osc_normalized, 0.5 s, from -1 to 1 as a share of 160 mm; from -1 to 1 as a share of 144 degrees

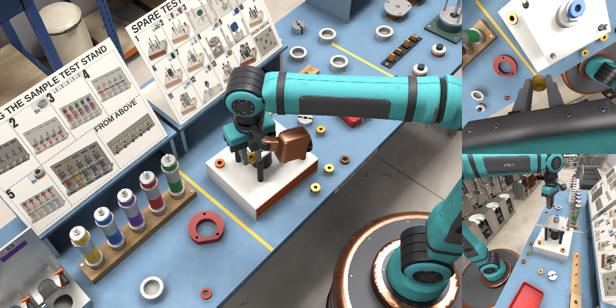R 520 169 228, 0 1 -100, -60 -80 -1, 24. Camera 134 782 1216, 35 -49 -80, -86 -50 -7

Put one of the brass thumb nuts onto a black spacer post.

[0.427, -0.360, 0.084, 0.002, 0.002, 0.184, 1.00]
